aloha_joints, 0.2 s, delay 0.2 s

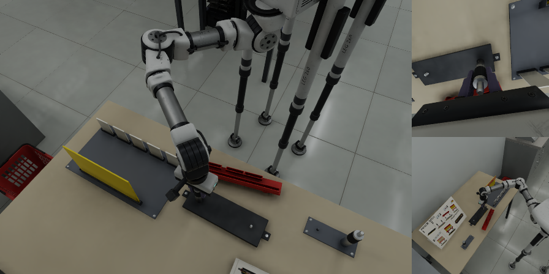R joints 22 100 -94 96 -81 85 -128, 719 232 84, 0 0 -100, 36 -93 0, 26. Torso joints 557. Base. Camera 882 501 869, -33 -43 -84, -76 64 -3
[0.389, 1.737, -1.635, 1.679, -1.409, 1.488, -2.227, 0.24, 0.557, 0.000, 0.000, 0.000]

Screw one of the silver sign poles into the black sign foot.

[0.383, 1.782, -1.677, 1.678, -1.368, 1.445, -1.317, 0.13, 0.557, 0.000, 0.000, 0.000]
